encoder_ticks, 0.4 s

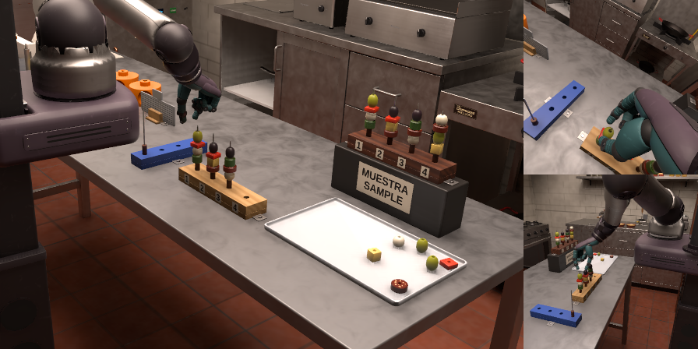R joints -77 75 -70 142 137 77 -86, 370 147 167, -7 27 -96, 97 26 0, 12, tips 15 28 124, 15 66 126, 6 44 74, -10 40 65, -22 39 59. Torso joints 858. Base. Camera -319 -1090 657, 54 74 -41, 82 -57 5
1166,2898,1252,3662,3606,2920,1067,12,15,28,124,15,66,126,6,44,74,-10,40,65,-22,39,59,858,0,0,2048

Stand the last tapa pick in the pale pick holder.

1092,2959,1420,3569,3763,2897,1052,12,15,27,124,14,66,126,6,44,74,-10,40,66,-21,39,60,858,0,0,2048
